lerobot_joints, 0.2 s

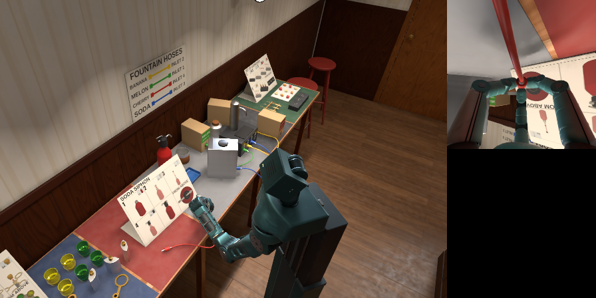R joints 70 23 90 -40 -97 -40, 175 -550 931, 5 -75 -66, 89 -27 38, 13, tips 0 -16 149, 14 8 149, -10 6 149. Torso joints 704. Base. Camera 493 558 2286, -29 -71 -64, -94 35 4
{"j1.pos": 69.9, "j2.pos": 23.4, "j3.pos": 89.8, "j4.pos": -39.6, "j5.pos": -96.9, "j6.pos": -39.6, "grip.pos": 9, "thumb_x.pos": 0.0, "thumb_y.pos": -15.9, "thumb_z.pos": 148.8, "index_x.pos": 14.3, "index_y.pos": 8.3, "index_z.pos": 149.1, "middle_x.pos": -10.3, "middle_y.pos": 5.9, "middle_z.pos": 148.9, "t1.pos": 704.4, "forward.pos": 0.0, "left.pos": 0.0, "turn_left.pos": 0.0}

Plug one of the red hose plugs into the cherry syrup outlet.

{"j1.pos": 70.9, "j2.pos": 23.4, "j3.pos": 83.3, "j4.pos": -39.2, "j5.pos": -92.5, "j6.pos": -36.7, "grip.pos": 10, "thumb_x.pos": 2.0, "thumb_y.pos": 12.1, "thumb_z.pos": 129.9, "index_x.pos": -16.7, "index_y.pos": -20.7, "index_z.pos": 116.1, "middle_x.pos": 8.7, "middle_y.pos": -5.1, "middle_z.pos": 134.9, "t1.pos": 704.4, "forward.pos": 0.0, "left.pos": 0.0, "turn_left.pos": 0.0}
